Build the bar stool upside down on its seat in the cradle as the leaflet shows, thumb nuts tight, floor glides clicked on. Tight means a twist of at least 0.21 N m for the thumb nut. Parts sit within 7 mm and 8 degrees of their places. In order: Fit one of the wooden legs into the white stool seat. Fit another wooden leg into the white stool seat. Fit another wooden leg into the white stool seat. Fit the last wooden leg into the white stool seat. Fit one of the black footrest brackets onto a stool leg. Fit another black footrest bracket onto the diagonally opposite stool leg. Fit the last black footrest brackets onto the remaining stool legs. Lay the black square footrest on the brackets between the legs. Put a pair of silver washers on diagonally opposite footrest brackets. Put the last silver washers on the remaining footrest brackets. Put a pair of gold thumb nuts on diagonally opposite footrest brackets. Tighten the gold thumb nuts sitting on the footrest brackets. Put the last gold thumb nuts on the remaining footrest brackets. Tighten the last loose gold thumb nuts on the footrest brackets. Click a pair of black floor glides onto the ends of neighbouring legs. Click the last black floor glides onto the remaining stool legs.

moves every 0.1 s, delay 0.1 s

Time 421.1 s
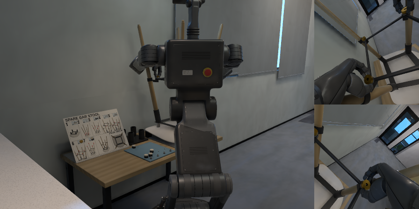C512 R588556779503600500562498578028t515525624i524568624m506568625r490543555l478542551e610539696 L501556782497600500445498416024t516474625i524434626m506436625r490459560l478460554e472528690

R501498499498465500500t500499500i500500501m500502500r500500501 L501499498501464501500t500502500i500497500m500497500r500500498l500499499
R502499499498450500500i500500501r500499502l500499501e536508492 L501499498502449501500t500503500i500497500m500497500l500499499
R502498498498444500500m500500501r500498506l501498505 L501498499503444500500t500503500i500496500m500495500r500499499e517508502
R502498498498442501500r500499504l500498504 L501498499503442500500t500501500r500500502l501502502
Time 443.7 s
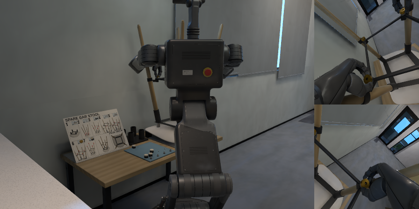C512 R588556779503600500563498578022t513530624i524568625m506567624r491540561l479539555e611537697 L502556782496600500445498416021t517470624i524434625m506433625r491460562l479460556e471527690

R501499498498454500500i500502500m500502500 L501499498502455500500t500501500i500497500m500498500e502514498
R501499498498445500500 L501499498502446500500i500498500
R501499499498442500500 L501499499502442500500
R500499499498442501500i500499500 L501498500502442500500e532488510
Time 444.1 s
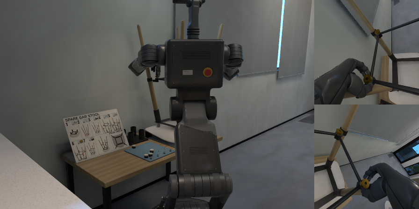C512 R588555778504600499516500599027t513529624i524570625m506570625r491540563l479539556e622540694 L502556781497600500494499400027t517472624i524430625m506429625r491460563l479461557e471532689

R500499500499448501500t502498501i500498501m500497501r499500503l500500503 L500498500502448501500t498501501i500503500m500504500r500500503l500500503
R500498500500469501500i500497501m500501501 L499498499502469501500m500505500
R499498499500496501500t501500500i500498500m500500501 L500499498500496501500i500499500m500501500
R498498498501526500500t501516496i499493498m500493498r500501499l500500499 L498499498499525500500t501485496i499505499m500506498r499500499l500500499
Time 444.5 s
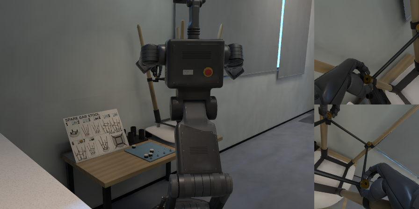C512 R588556779504600500451502587027t515527624i524569626m506569625r490540565l479539559e627538693 L502555782497600501557502418026t515473624i524432625m506432626r491460565l479461559e482528692

R498499498501546500500t502526491i498488496m500487495r500500497l500500497 L498499498498546500500t502478493i499509498m500509496r500500497l500500497
R498499498502555500500t503523492e483502504 L498499498498555500500t501485495i499507498m500508497r500500497l501500497
R498498499502557500500t504520493r500500497l501501497 L499499498498557500500t500484495i499509498m500510497r500500497l501499497
R500498499502555499500t503517495i499491498m499491497r500500497 L500499499498555499500i499510498r500500497e486490498
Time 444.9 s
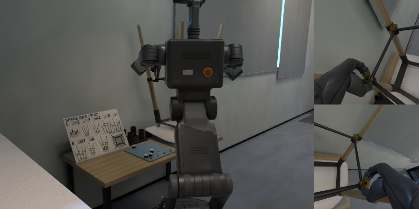C512 R588556778503600499501501600021t514531624i524567625m506568625r490540563l478539557e624540693 L502556781496600500510500400022t516469624i523433625m506432625r490460563l479461557e473531689

R500498499502551499500t502513497i499494499m500493498 L500498499499551499500t500486496i499508498m500508497l500500498
R500498499502533499500t501505498i499498499m500497499r500500501l500499500 L500498499500533499500t500494498i500502499m500503499r500500501l500501500
R500498499501512499500t499500500i499500500m501500500l500499501 L501498499500512499500t500500499i500499500m500499500l500500501
R501498498499484500500t500499500i500501500m500501500 L502498499500484500500t500501500i500498500m500498500l500500502
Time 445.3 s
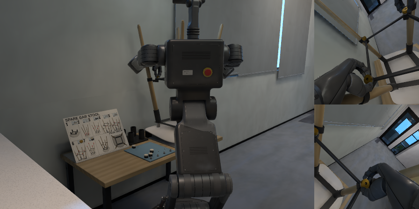C512 R588556779503600500562498579022t514531624i524567625m506568625r490540561l479540555e612537697 L502556781496600500447498415022t517470624i524433625m506433625r490460561l479460555e470527690

R501498498498463500500t500499500i500502500m500502500r500500501l500500501 L502498499501463500500t499501500i500498500m500497500
R502499498498449500500t500499500i500502500m500502500 L501499498502449500500i500498500
R502499499498444500500e535503491 L501499498503444500500m500499500
R501499499498442501500t500499500i500499500m500499500 L501499499503443500500m500501500
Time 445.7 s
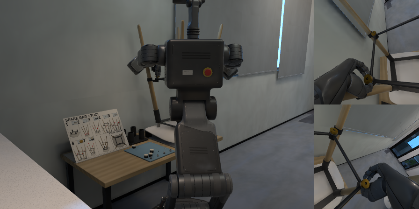C512 R588556778504600499525500597027t514528624i524569625m506571625r490540563l478539556e620539695 L502556781497600499485499401027t516472624i524431625m506430625r490460562l479460557e469530689

R501499500498443501500t501500500i500499500r500500504l501500504 L501498500502443501500t499501500r500500504l500501503
R500499500499458501500i499500500 L500498500501457501500t499500500i500504500m500505500
Rt501508498i499497499m500496498r500501501l500500501
R499498498501511501500t502519495i499492498m499491497r500500497l500500498 L498499498499511501500t500501500i500499500m500501500
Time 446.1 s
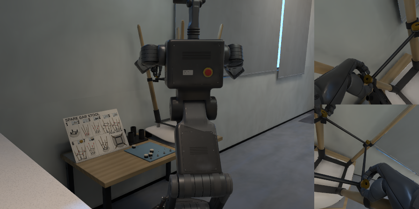C512 R588556779504600499455503589027t515528624i524569625m506570625r490540566l479539559e628537693 L502555782497600500554502416027t515473624i524431625m506431625r490460566l478461559e481527692

R498498498502537501500t503527490i499487496m499487495r500500497 L498499497499537500500t501489497i499503499m500504498r500500498l501499498
R498498498502552500500r500500497l501501497 L497499497498552500500t502479494i499508498m500508496r500500497
R498498498502557500500t503523491m500487495r500500497 L499499498498557499500t501482495m500508497l501500497
R499498499502556499500t502520493i499489498m500488496r500500497l501501498 L500499499498556499500t501482494i499510497m500509496r500500497l500500497
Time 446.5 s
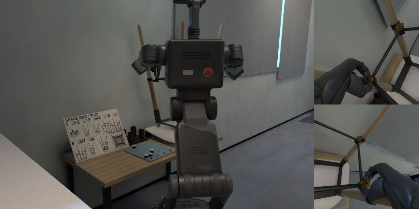C512 R588556779503600499491501600020t515533623i524567624m506569625r490540563l479540557e626539693 L502556781496600499519500402022t516470623i524432625m506433625r490460564l479460558e473530690

R500499500502553499500t502518494i499490498m500489496r500500497l500500498 L500499500499554499500t501481494i498511497m500510497r500500497e494487502
R500499499502542499500t502516495i499492498m500490497l500500498 L501498500500543499500t501479493i498513497m500512496r500500497l500500498
R501498498501524499500t502513496i498494498m500493498r500501497l500500498 L501497499500524499500i498512497r500500497l501499498
R501498498t502511497i499495499m499494499l500501498 L502498498t501480493i499511497m500509496l501499498
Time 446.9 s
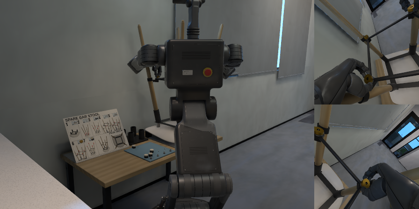C512 R588556779503600500559498581021t514532624i524566625m507569625r490540559l479540554e613537697 L502556781496600500450498413021t516470623i524433625m506434625r491460561l479460555e470527689

Rt502509497i499497499m499495498l500501498 Lt500484495i499508498m500507497r500499497l500499498
Rt502508498r499501499 Lt500487496i499506498m500505498l500500498
Rt502507498m500495498l500501499 Lt500489497r499499498l500499498
Rt501506499i499497500m500496499r500501499 Lt500492498i499505499m500504499
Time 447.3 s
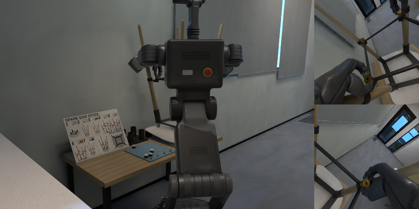C512 R588555779504600500564498577022t515531624i524567625m506569625r490541557l478541551e611536697 L502556781497600500444498417021t516470624i524433625m506434625r491459558l479459552e470526690

Rt500502500i500499500m500498500r501500500 Lt500497500i500502500m500502500r500500501l500500501
R501499499500497500500t500500499i500501500m500501500l500499500 L501499499501497500500t500500499i501500500m500499500
R501499499499481500500t500499500m500501500r500499501 L501499499501481500500t500501500i500499500
R501499499498462500500t500499500i500502500m500502500 L500499498501462500500i500498500m500498500
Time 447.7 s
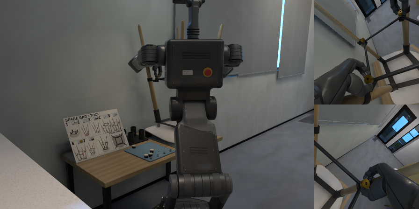C512 R588555779504600500563498578024t515530624i524568625m506569625r491541557l478542551e611536697 L502556781497600500445498416024t516472624i524433625m506434625r490459558l479459552e470526690

R502499498498450501500t500499500i500502500m500502500e537508491 L501499498501449501500t500501500i500497500m500498500
R502499498498444501500 L502499499502444501500t501501500i500499500
R502499499498442501500t500499500l501500501 L502498499502443501500
R501499499499443501500m500499500r500500508l501498508 L500498499502443501500t500501500m500501500r500501504l500501504
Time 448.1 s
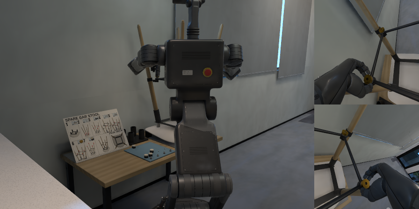C512 R588556778504600499506501600028t515528624i524570625m506572625r490541557l478541551e624539694 L502556781497600499505500400028t515473624i524430625m506431625r490459558l479459553e471530689

R500498500500459501500i500496500m500495500r500499509l501498508 L499498499502458501500i499500500m500501500r500501508l500502507
Lt500488497i499506499m500506498r500500506l500501505
R499498499501511501500t500501500i500496500m500496500 L498499498500511501500t502474491i498513496m500512495r499499500l501500500
R498498497501537500500t500508499m500498499r500501500 L498500498498537500500t504465485i498517494m499517492r500500497
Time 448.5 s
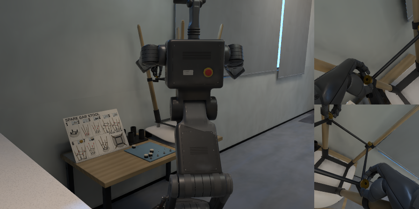C512 R589556779504600500451502587026t515527624i524568625m506568625r490540566l479539559e628537693 L503555782497600500558502418025t516472623i523432625m506432625r491460565l478461558e482527692

R498498497502552500500t501518495i499494498m500494497r500500497l500500498 L497499498498552500500t502471488i498514496m499516493r500500497l501499497
R497498498502557500500t503522493i498491497m500491496 L498499498498558499500t501472489m500516494r500500497
R498499500502556500500t504516495i499492498m500492497r500500497l501500497 L498499499498557499500t500475490i499512497m501515495r500500497l500500498
R499498500502553499500t504514496i499491498r500500497 L498499500499553499500t500479492i499510497m500511496r500500497l500500498e494488501
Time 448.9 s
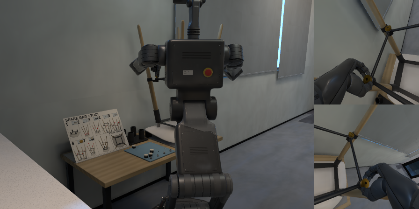C512 R588556778503600500511500599021t514531624i524568625m506567625r491540564l479539558e624540694 L502556781496600499499499400019t517468623i523435624m505433624r490460561l479460555e471530689

R499498499502542499500t502508498i499495499m500496499r500500499l500500499 L499499500500542499500t500488497i499505499m500506498r500500499l500500499
R500498499501523499500t499501500i499499500m500499500r500500501l499500501 L499499499500523499500t500499500i499500500m499501500r500500501l500500501
R500499498500498499500t499499500i500501500m500501500r500500502 L500499498500498500500t500501500i500499500m500499500
R501498498499473500500t500499500i500502500m500502500e523505496 L500499498501473501500i500499500
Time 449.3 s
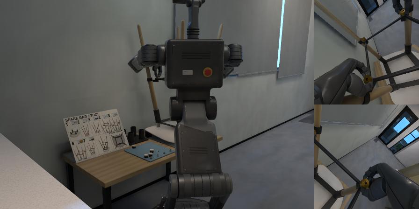C512 R588556779503600500563498578023t514530624i524568625m506567625r491540562l479539556e612536697 L502556781497600500446498416021t517470624i523434625m506433625r490460560l479460554e470526690

R501499498498455500500t500499500i500502500m500502500 L500499498502456501500t500501499i500498499m500498499r500500501
R501499498498446500500t500499500m500502500 L501499498502447500500t500502500i500498500
R500499499498443500500 L501499499502443500500
R500498499498442501500i500499500 L501499500503441500500t500501500
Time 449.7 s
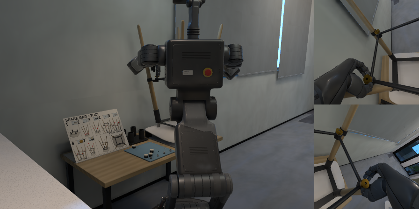C512 R588556778504600499516500599027t514528624i524570625m506570625r491540564l478539557e623539694 L502556781496600500494499400026t517472623i523431625m506429625r491460561l479460555e469529689

R500499499498448501500t501500500i500496500m500496500r499500503l501500502 L501498500503448500500t498500501i500502501m501502501r500500505l500501505
R500498499500469501500t502506498i500496499m500497499r499500502 L501498499501469500500i500503500m501503501
R500498499501496501500t503517495i499492498m500492497r500501499l501500499 L499498498500496500500i500503500m501503501
R499498499501525500500t503526491i498489497m499489496r500500497 L498499498499525500500t500492498i500505499m500504499r499500500l501500500
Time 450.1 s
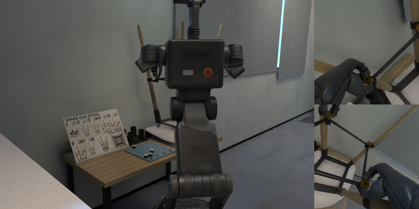C512 R588556779504600500452502588025t515529624i524567625m506569625r490540566l479539559e628537693 L502556782497600500557502418026t515473624i523432626m506431625r491460565l478461559e481527692

R498498498501545500500t502524492r500500497l501500497 L498500498498546500500t502478493i499511497m499510496r500500497l501500497
R498498498502555500500t501522492i499489497m500488496r500500497 L498499498498556500500t503473489i498513495m499512494r500500497
R499499499502557500500t501519493m500488496r500500497l501500498 L499499498498557500500t500480493i499509497m500509496r500500497l501500497
R499499500502555500500t501516495i499491498m500491497r500500497l500500498 L499498499498555499500t499483495m500509497r500500497l501500497e489492498
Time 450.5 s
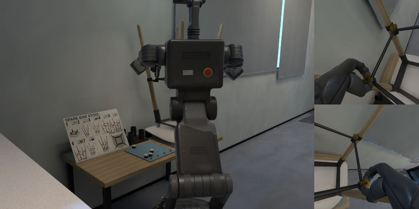C512 R588556778503600499501501600021t515532623i523567625m506569625r490540562l479539556e625539693 L502556781496600499509500400019t517469623i523436625m506433625r490460563l479461557e472530689

R499499499502550499500t501512497i499494499m500493498 L500498500499550499500t498487496i499507498m500507498l500500498
R500498499501533499500t500505499i499498500m500497500r500501500l500500501 L500497500500533499500t500495498i499503499m500503499r500500501l500500501
R501499498500511499500t500500499i500501500m500501500r500500502 L501498499501511499500t500500499i499500500m500500499
R502498498499485499500t501500500i500501500e514501497 L501498498501484499500t500501500i500499500m500499500
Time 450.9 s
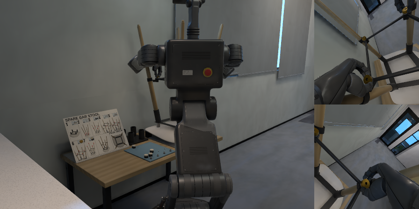C512 R588556779503600500562498579022t514531624i524567625m506569625r490540560l479539554e612536697 L502556781496600500447498415021t517470624i523435625m506433625r491460561l479461555e470527690

R501499498499463500500t501499500i500502500m500502500 L501499498501463500500t500501500i500498500m500498500
R501498498498449500500t500499500i500502500m500502500 L501498498502450500500i500498500m500498500
R501499498498444500500 L501499499502444500500
R501499499498442501500i500500499m500499500 L501499500502442500500
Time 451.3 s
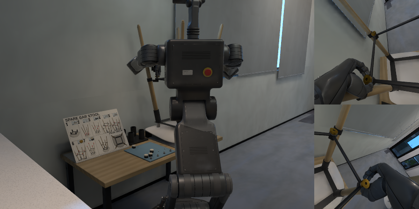C512 R588556778504600499526500597027t515529624i524569625m506572625r490540562l479539555e621538695 L502556781496600500485499401026t517472623i523432625m506430625r490460563l479461557e469529689

R501499500498443501500t500499501i500498500r500500504l500500504 L500499500502443500500t498502501i500499501m500500501r500500503l500500503
R501498500499458501500i500496500m500495500 L500498499502458501500t498500501i500503501m500503501
Rm500495500 Lm500504500
R498498499501511501500t501508498i499497499m500497499 L499498498499511500500t499498499i500502499m500501499
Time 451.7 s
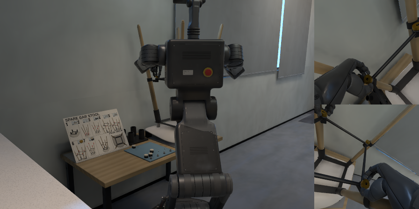C512 R589556779504600499455503589027t515528625i524568625m506570625r490540565l479539559e628537693 L502556782497600501555502416027t516473624i523432626m506430625r490460565l479461559e481527692

R498498498502537500500t501518494i499494498m500494497r500501498l500500498 L499499498498537500500t501484495i499507497m500506497r500499499l500500498
R498499498502552500500t501515496m500495498r500500497l501500497 L498499498498553500500t502474491i499512496m500511496r500500497
R498498498502557500500i499494499m500493498 L498499498498558500500i499510497m500511496l501500497
R499499499502556500500t502512497m500492498r500500497l501501497 L499499499498556499500i499510497m500512496r500500497
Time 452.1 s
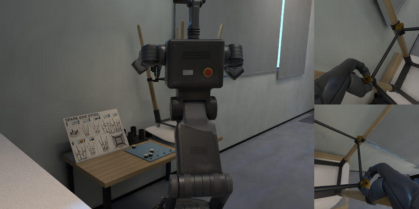C512 R588556779503600500491501600021t514531624i524566625m506569625r490540564l479539557e626539693 L502556781496600500519500402020t517469623i523435624m506432624r491460564l479461558e473530690

R500499500502553499500m499492497r500500497e463488512 L499499499498554499500t499481494i499509498m500511497r500500497l501499497e493487501
R500499499501543499500t501507498i499497499m500496498r500500499l500500499 L500498499499543499500t499490497i499505499m500506498r500500499l500500499
R501498499501522499500t500501500i500500499m501500500r500500502l500499501 L500498499500522499500t500499500i499500500m500501500r500500501l500500501
R501498498500497500500t500499500i500501500m500501500 L501499499501498499500t500501500i500499500m500499500r500500502
